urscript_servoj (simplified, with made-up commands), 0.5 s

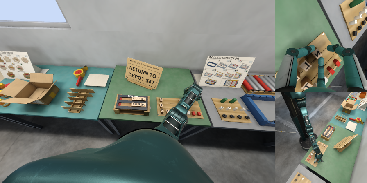R joints 27 45 50 13 -63 103, 628 -327 866, 7 -54 -84, -80 -53 27, 40, tips 0 -28 152, 24 14 152, -24 14 152. Torso joints 668. Base. Camera 101 20 1554, 57 16 -81, 27 -96 0
servoj([0.4690, 0.7916, 0.8783, 0.2222, -1.0959, 1.7941])
rq_move(187)
set_thumb([0.000, -0.028, 0.152])
set_index([0.024, 0.014, 0.152])
set_middle([-0.024, 0.014, 0.152])
set_torso([0.668])
set_base([0.000, 0.000, 0.0000])

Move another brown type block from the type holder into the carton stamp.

servoj([0.4696, 0.7914, 0.8703, 0.2246, -1.0876, 1.7904])
rq_move(202)
set_thumb([0.000, -0.023, 0.152])
set_index([0.021, 0.012, 0.152])
set_middle([-0.020, 0.012, 0.152])
set_base([0.000, 0.000, -0.0003])
